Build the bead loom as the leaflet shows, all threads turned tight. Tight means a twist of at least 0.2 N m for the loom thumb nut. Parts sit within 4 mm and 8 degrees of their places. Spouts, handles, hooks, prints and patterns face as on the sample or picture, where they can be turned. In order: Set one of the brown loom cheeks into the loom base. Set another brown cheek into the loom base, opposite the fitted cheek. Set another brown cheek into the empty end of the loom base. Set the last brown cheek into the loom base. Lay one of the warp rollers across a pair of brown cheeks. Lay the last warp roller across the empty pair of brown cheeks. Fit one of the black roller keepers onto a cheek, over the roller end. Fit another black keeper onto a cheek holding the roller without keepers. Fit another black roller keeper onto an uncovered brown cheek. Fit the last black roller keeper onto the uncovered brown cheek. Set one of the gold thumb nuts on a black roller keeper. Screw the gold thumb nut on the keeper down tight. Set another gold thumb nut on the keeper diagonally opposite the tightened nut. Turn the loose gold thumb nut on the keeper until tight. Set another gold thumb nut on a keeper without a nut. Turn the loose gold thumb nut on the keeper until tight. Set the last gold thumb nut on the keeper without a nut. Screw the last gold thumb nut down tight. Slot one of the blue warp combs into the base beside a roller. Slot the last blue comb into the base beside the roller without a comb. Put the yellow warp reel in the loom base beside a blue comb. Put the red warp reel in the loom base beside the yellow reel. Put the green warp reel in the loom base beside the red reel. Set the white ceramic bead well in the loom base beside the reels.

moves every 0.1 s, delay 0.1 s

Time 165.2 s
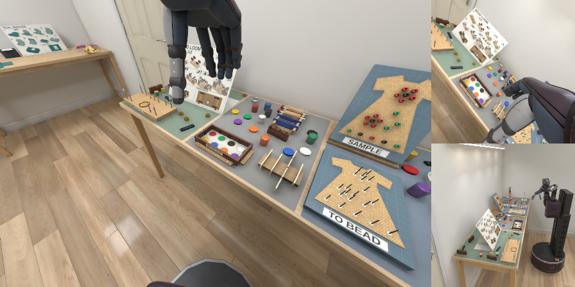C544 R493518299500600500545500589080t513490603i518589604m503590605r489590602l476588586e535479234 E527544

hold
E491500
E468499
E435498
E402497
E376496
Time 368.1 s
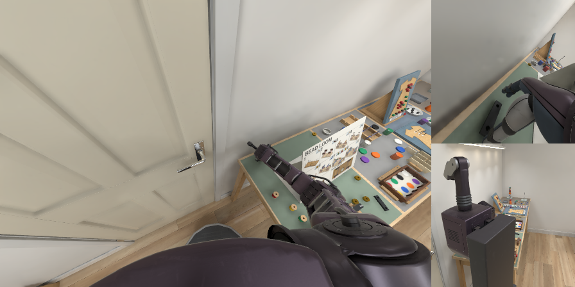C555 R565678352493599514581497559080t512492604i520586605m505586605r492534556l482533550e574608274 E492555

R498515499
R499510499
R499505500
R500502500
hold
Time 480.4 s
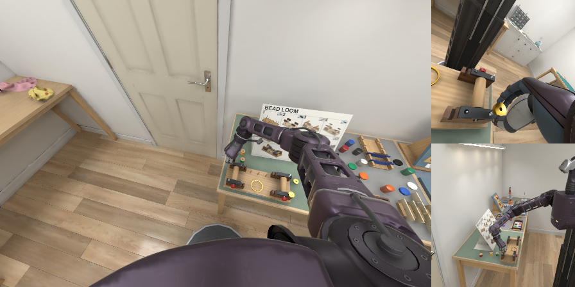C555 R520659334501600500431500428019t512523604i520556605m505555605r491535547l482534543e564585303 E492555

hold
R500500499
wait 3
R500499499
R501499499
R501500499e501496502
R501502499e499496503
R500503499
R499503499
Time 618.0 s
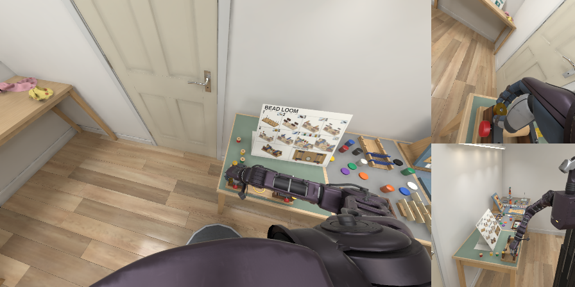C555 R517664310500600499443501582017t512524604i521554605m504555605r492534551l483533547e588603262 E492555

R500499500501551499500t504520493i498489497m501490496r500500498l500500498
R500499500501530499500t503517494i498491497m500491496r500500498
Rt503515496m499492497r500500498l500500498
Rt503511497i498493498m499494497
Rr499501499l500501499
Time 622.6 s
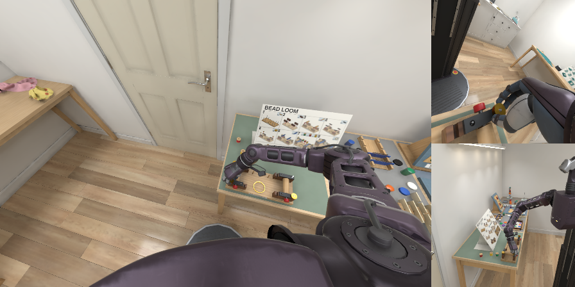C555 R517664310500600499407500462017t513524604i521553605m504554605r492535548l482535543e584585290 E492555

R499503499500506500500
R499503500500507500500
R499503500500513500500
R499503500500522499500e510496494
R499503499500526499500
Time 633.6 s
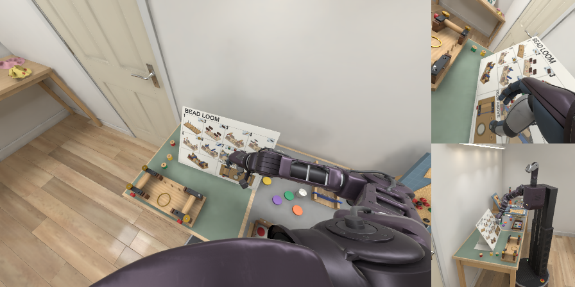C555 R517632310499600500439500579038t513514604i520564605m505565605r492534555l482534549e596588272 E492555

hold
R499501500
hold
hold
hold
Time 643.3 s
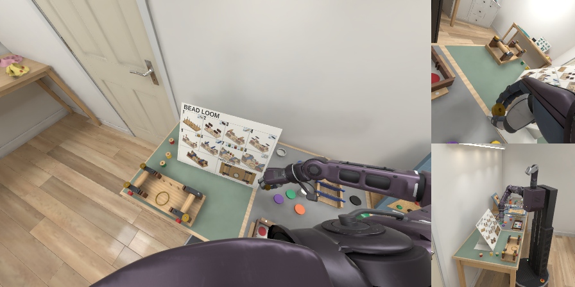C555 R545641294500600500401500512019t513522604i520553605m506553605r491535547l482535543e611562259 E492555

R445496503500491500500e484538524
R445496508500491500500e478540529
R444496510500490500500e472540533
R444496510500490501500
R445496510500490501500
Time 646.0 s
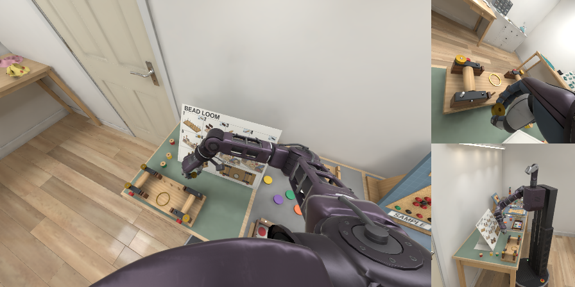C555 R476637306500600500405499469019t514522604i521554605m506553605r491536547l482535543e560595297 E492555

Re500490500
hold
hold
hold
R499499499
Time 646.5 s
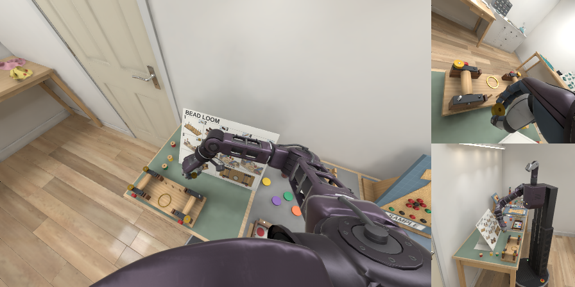C555 R476637306500600500405499469019t514522604i521554605m506553605r491536547l482535543e560596297 E492555

hold
B497502496
B487508484
B474516467
B464523455
B462525452
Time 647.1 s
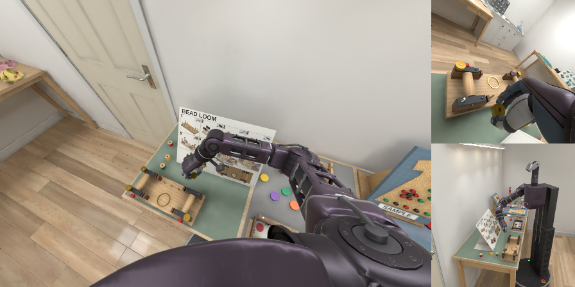C555 R475637305500600499405499469019t514522604i521554605m506553605r491536547l482535543e560596291 E492555

B468520460
B480512475
hold
hold
hold
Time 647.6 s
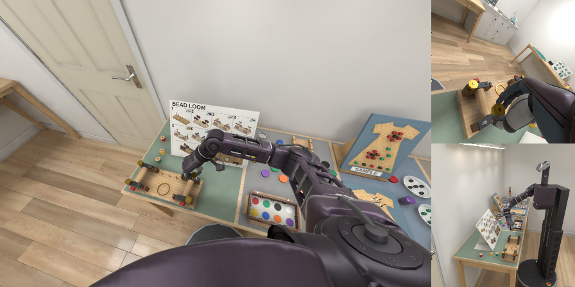C555 R476637307500600500405500469019t514522604i521554605m506553605r491536547l482535543e561596299 E492555

hold
hold
hold
hold
hold
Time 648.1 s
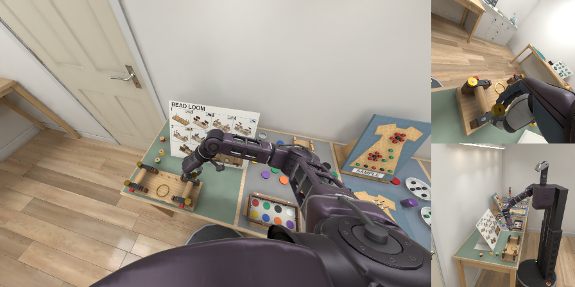C555 R476637306500600500405500469019t514522604i521554605m506553605r491536547l482535543e561596298 E492555

R499500500500497500500
R499500499500493500500
R499499499500487500500t500512497m500496499
R499499499500482500500
R499499500500477500500e488487514
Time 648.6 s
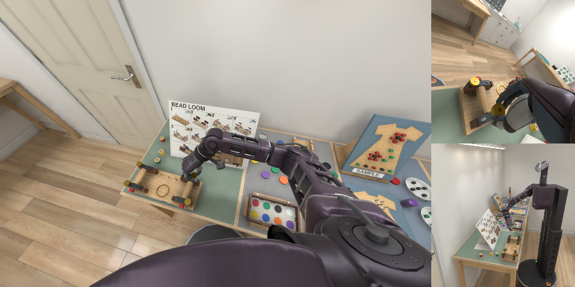C555 R476637306500600500409499458019t513522604i521554605m506553606r491536547l482535543e558595299 E492555

R499500500500474500500e485480519
R499500500500473500500e483476520
R499500500500473500500e481476519
R499499500500473500500e479477517
R499500499500473500500e477479515
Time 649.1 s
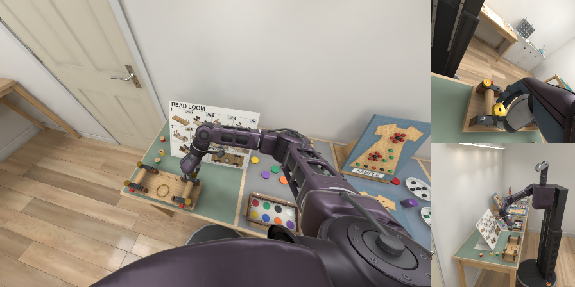C555 R476637306500600499437499422019t513522604i521554605m506553606r491536547l482535543e549584308 E492555

R499505499500476500500e478484510
R500511499500481500500e480489507
R500517499500487499500e484495503
R499519499500493500500e487498502
R499517499500497500500e491499501
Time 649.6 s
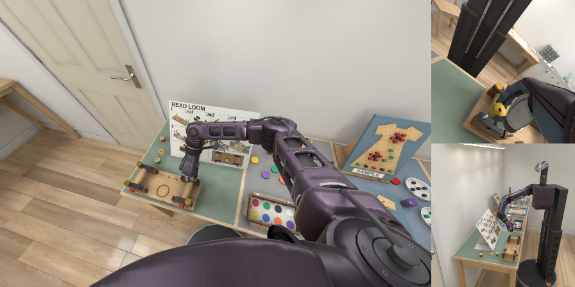C555 R476642306500600499466499406019t513522604i521554605m506553606r491536547l482535543e540579311 E492555

R500512500e495499500
R500506499
R499502499
R499500499501500500500
hold
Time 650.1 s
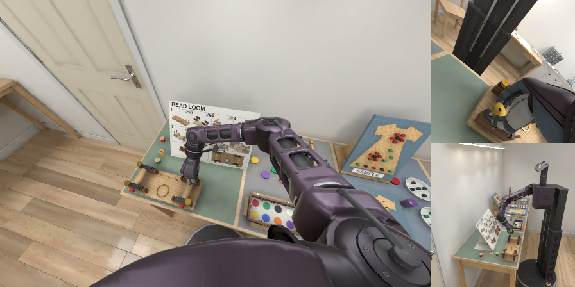C555 R476647306500600499468499405019t513522604i521554605m506553606r491536547l482535543e539579311 E492555

Rt502512497i498493498m499494498
R500500499
hold
R500501498
R500502498
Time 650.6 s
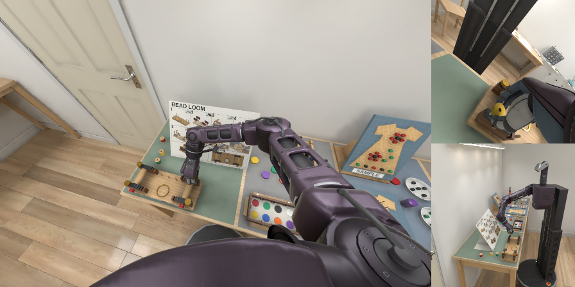C555 R476647306500600499468499405019t514522604i520554605m505553606r491536547l482535543e539579311 E492555

R500503499
R499504499
R499505499
R499506499
R499505499
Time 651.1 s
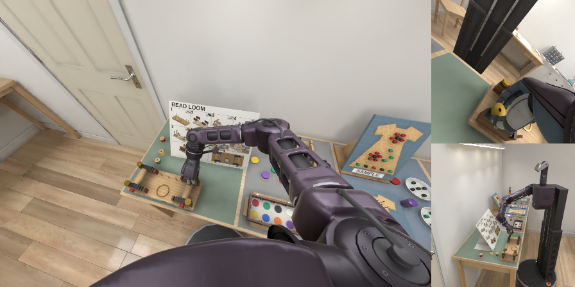C555 R476649306500600499468499405019t514522604i520554605m505553606r491536547l482535543e539581311 E492555

R499504499
R500503499
R500502499
hold
hold
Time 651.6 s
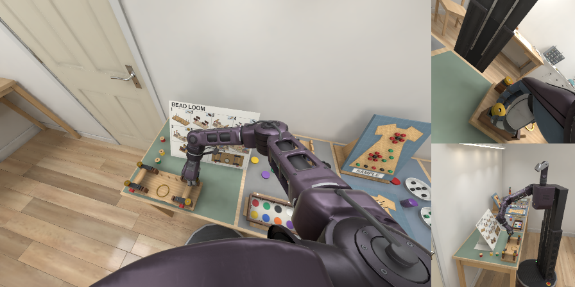C555 R476651306500600499468499405019t514522604i520554605m505553606r491536547l482535543e538582310 E492555

R499500499500504500500t500512497i499494498m501496498
R499500499500509500500
R500500499500519500500
R499500499500528500500t501513496i499493498m500495498e524499499
R499500499500540500500t501514496m499494498
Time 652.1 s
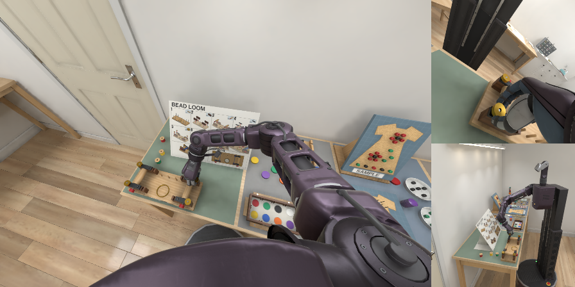C555 R476651306500600499446499416019t512522604i520554605m506553605r491536547l482535543e544582310 E492555

R500500499500548500500t502515496i499492498m499493498
R500500499501549500500t502516495m499493497
R500500499500546500500t503516495m500492497
R499500498499544500500e522507490
R499500498499544500500t503514496
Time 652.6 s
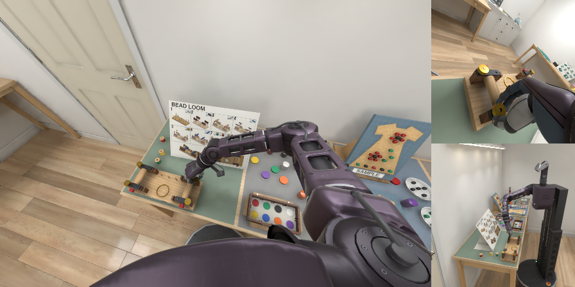C555 R476651306500600500402500480018t511522604i520553605m505553606r491536547l482535543e559581307 E492555

R499500498500546500500m500493497
R499500498501550500500t504514496
R499500499501554500500t505514496i498494498
R499500499501556500500
R499500499501551499500
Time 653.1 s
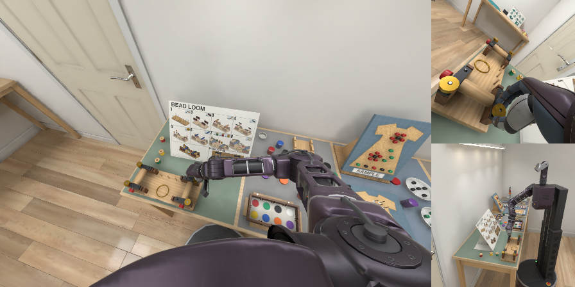C555 R476651306499600500420499561018t512522604i519553605m506553605r491536547l482535543e562602291 E492555

R499499499500533499500
R499499499500514499500
Rt505515495i499492497
hold
Rt504515496i499492498
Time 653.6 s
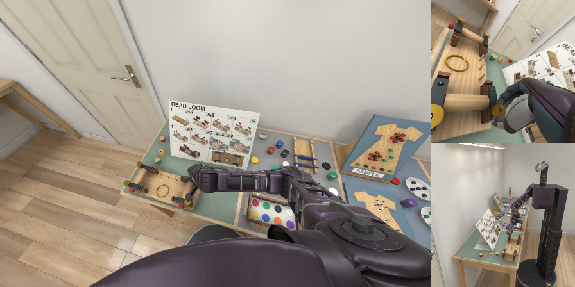C555 R476651306499600500441500581018t513522604i519554605m506553605r491536547l482535543e558608285 E492555

R498499499500497499500t501507499i499496499m500497499e501496505
R498499499500491499500t499500500i499500500m500501500e504491509
R498499499500475499500t500498500i500503500m500503500
R499499498500457499500t500496500i500505500m500505500
R500500499499445499500t500496500i501506500m500507500r500500501l500500501
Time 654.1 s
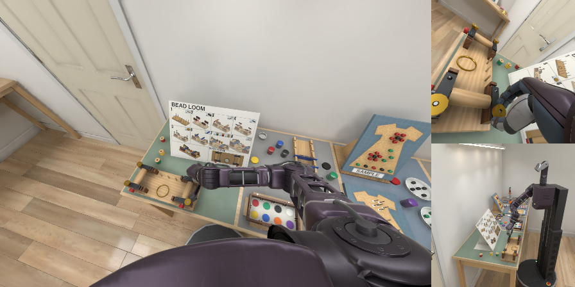C555 R476651306501600500418500558024t513519604i519556605m506556605r491536547l482535543e562601292 E492555

R500500500499440500500m500505500r500497503l501498502
R500500501499443501500t500499500r500498505l500499504
R500499502500450501500t500501500r500499503l500499503
R500499503500454500500r500500502
R500499502500453499500r500500502l500500501
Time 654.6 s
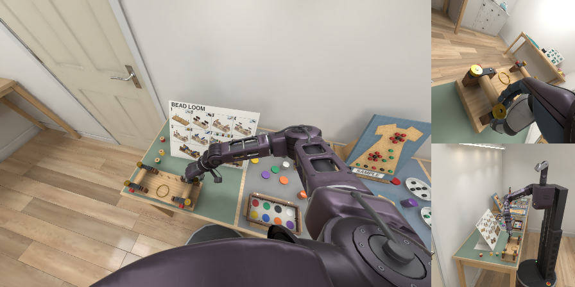C555 R476651306501600501405501470031t512517604i520561605m506561605r491534552l482533547e557579308 E492555

R499499500500450500500l501500501
R498499498499446501500r500500502l501500501
R498499498499442500500r500500502l500500501
R498499498499454500500l500500501e461499504
R499499499500476500500r500500502l500500501
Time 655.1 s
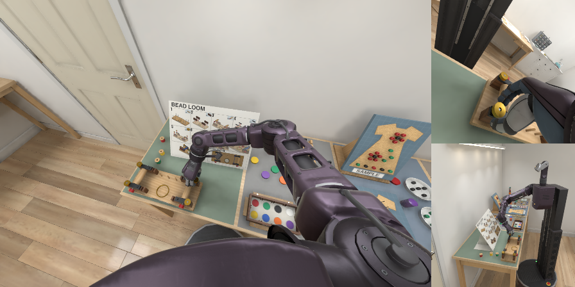C555 R476650306500600500462500408031t512518604i520561605m506561605r492534554l482533548e540580311 E492555

Rr500500501l500500501
hold
Rl501500501
Rt500505500i500495500m500494500
R499500499500502500500
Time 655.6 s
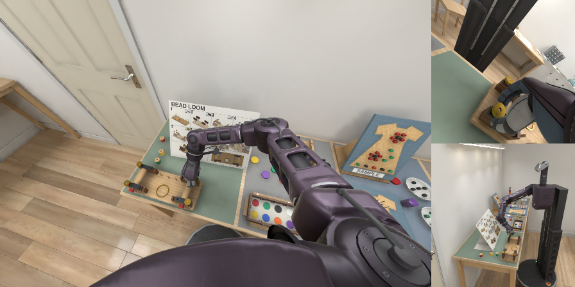C555 R476650306500600500468500405029t512518604i520560605m506560606r492534555l482533550e538580311 E492555

R499500499500504500500i500495500m500494500
R500499499500507500500t500504500i500496500m500496500
R501499500500512500500t501506499i500496499m500496499
R501500500500522500500t502519494i499491497m499491496r500500498l500500498
R501500500501532500500t504528489i498486495m499486493
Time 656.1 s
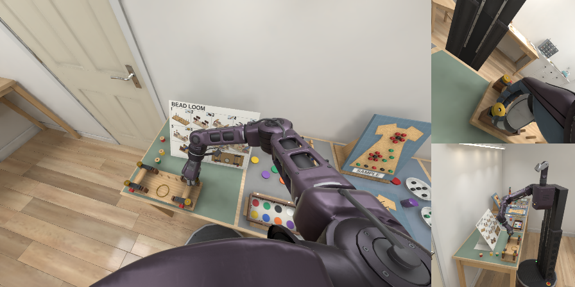C555 R477650306500600500451500413019t512523604i520555605m506555606r492534555l482533550e543580311 E492555

R501500500501542499500t504525490r500500497e532495497
R500500500500548500500t504524491i497486495l501500498
R500500500500548500500t504522492r500500498
R500500498500546501500t503520493i498487496m500488495r500500498l501500498e527505491
R500500498500546500500t503519494i498489497m500489496r500500498l500500498e528527478
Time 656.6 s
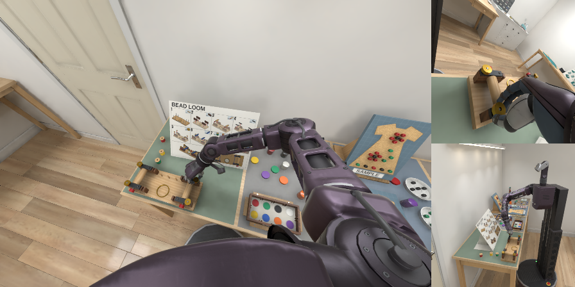C555 R477651306501600500404501471017t512524604i520555605m505554605r492533552l483533546e558579309 E492555

R500500498500548500500t502517494m499490496r500500498
R500500499500551500500t503516495i498491498m499491497r500500498l500500498
R499500500501553500500t503514496m500492497r500500498
R499500500501554500500i499491497r500501498l500501499
R499500500501554500500t503513496i499491497m500492497l500501499e484539470
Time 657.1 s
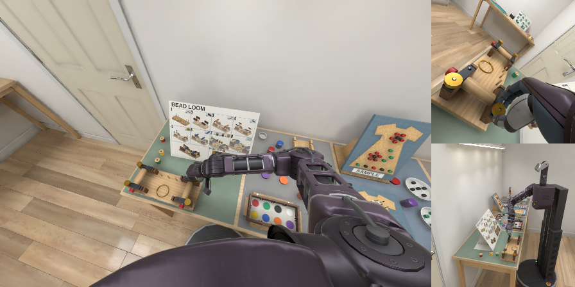C555 R476651306501600499416501554018t512524604i520555606m506555605r492533549l482533544e563600292 E492555

R500499500501542500500i499492497
R500499500501522500500t503513496r500501499l500501499
Rt503515496
Rt503517495i498491498m500492497
Rt503519494i498490497m500491496r499501499
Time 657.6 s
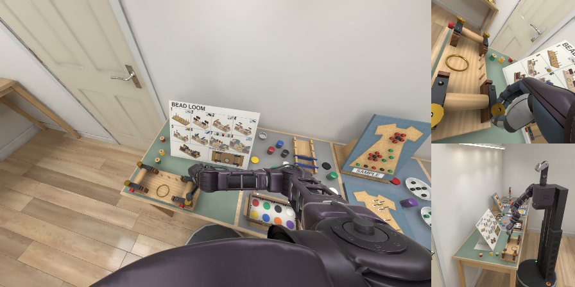C555 R477650306500600499442500581018t513523604i520555605m505554605r492535547l482535543e559607287 E492555

hold
Rt502518495
R499499500t502517495m499492497r500501500
hold
Rt501516495i498491497m499493497
Rt501515495
Ri498492498m500494498
hold
R500499500500499500500t501511497i499494498m500496498
R500499500500494500500t500503499i500498499m500498499
R499500500500485500500t500499500i500501500m500501500
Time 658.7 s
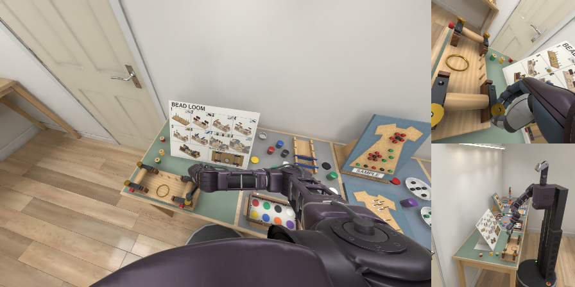C555 R477650306500600499440500580019t513523604i520555605m505554605r491536547l482535543e560606287 E492555

R499500500500466500500t500497500i500503500m500503500
R499500499500450499500t499495500i500505500m500506500e516460532
R500500499500442500500t499495500m500507500r500500503l500499501
R499500499499441500500t500498500m500504500r500498505l500498505
R500499501499447500500r500499503l500499503
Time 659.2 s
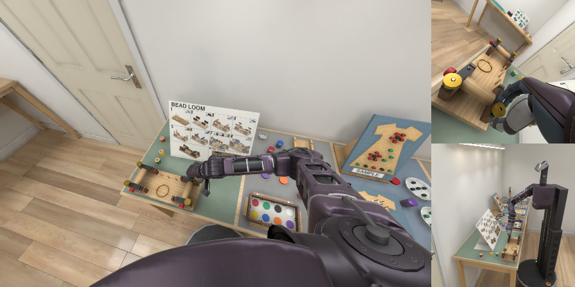C555 R477651306501600500402501521030t513517604i520560605m505561605r491536549l482534543e563588302 E492555

R500498502499454500500t500501500r500499505l500499502
R500499502500456500500r500499504l501500501
R499499500500453500500
R498499498499448501500l500500501
R498499498499444501500r500500501l500500501
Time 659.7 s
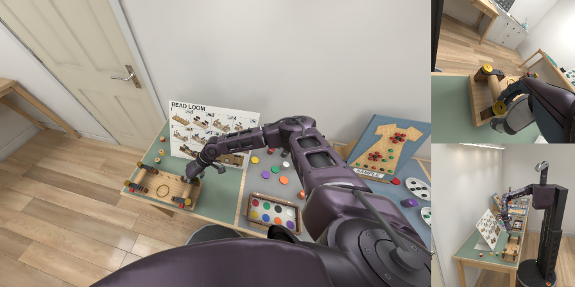C555 R477651307501600501419502442031t513518604i520561605m505561605r492534555l482533547e550578310 E492555

R498499498499444501500l500500501
R498499498500463500500l500500501
R499499498500484499500l500500501
Rl500500501
Rl501500501
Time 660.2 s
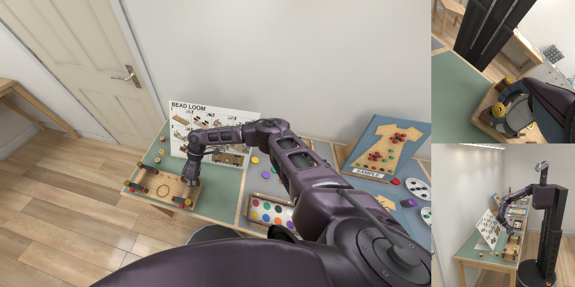C555 R477650306500600500468500405030t513518604i520561605m505561605r492534556l482533548e539580311 E492555

Rl501500501
hold
Rl500500501
R499501499
hold
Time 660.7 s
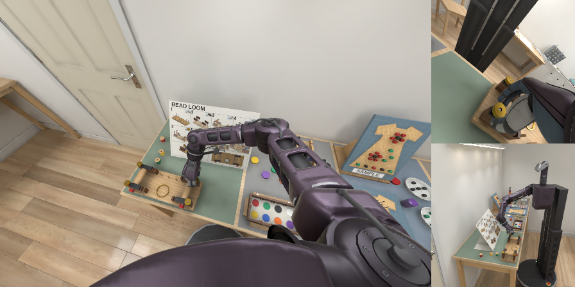C555 R477650306500600500468500405030t513518604i520561605m505561605r492534556l482533550e538580311 E492555

hold
hold
R499500499500501500500t500505500i500495500m500495500
R499500499500503500500
R499499499500507500500i500495500m500495500
R500499499500512500500t500504500i500496500m500495500e511497501
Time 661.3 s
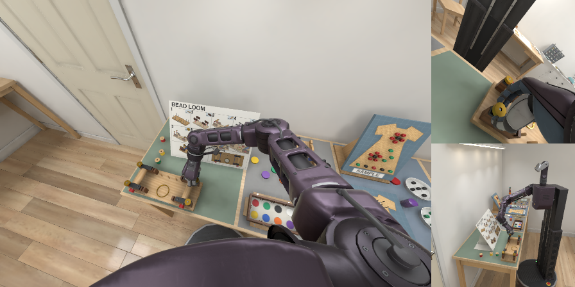C555 R477651306500600500463500407022t513522604i520557606m505557606r492534556l482533550e540580311 E492555

R500500499500521500500t500505499i499497499m500497499
R500500500500530500500t502517494i498491497m500492496r500500498l500500498
R500500500501541500500t504527488i498486495m499487493
R499500500501548500500t504526489m499486494r500500497l501500498e532491498
R499499500500549500500t503526489i498484495m500485494l501501498
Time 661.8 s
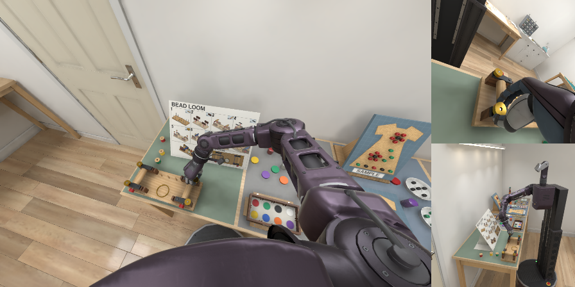C555 R477651306501600501419501441017t513526603i521556605m504556605r492534554l482533548e552578310 E492555

R499499499500546501500r500500498e526501493
R499500498500545501500t503525490r500500498l500500498e529526479
R499499499500548500500t503523491i497486495m499487495r500500498l500500498
R499499500500551500500t503519493i497490496m499490496r500500498
R499500500500553500500t503516495i498491498m499491497r500500498l500500498
